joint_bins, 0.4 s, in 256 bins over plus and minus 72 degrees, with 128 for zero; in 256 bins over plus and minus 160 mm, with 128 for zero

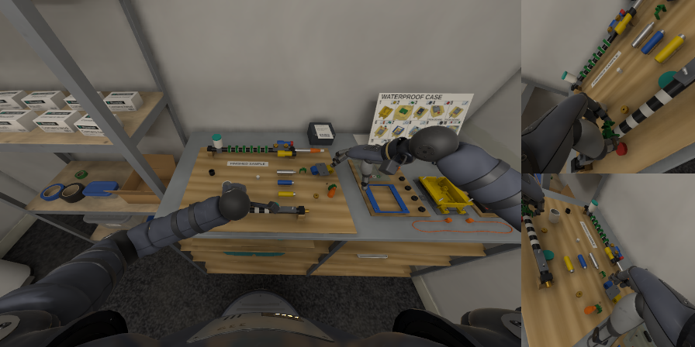R joints 37 71 -35 119 75 -64 6, 481 -283 201, 0 0 -100, 83 56 0, 96, tips 15 -12 123, 21 106 124, 4 106 125, -13 107 122, -28 104 102. L joints 36 25 -65 122 5 -107 59, 438 83 82, 1 21 -98, -100 2 -1, 14, tips 15 -27 124, 15 -66 125, 6 -45 63, -10 -43 56, -22 -42 51. Torso joints 784. Base. Head 0 50. Camera 127 -1 631, 64 0 -77, 0 -100 0

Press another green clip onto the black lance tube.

128 128 128 128 128 128 128 255 128 128 128 128 128 128 128 128 128 128 128 128 128 128 128 127 130 124 125 125 134 131 0 128 128 128 128 128 128 128 128 128 128 128 128 128 128 128 127 128 128 128 128 128
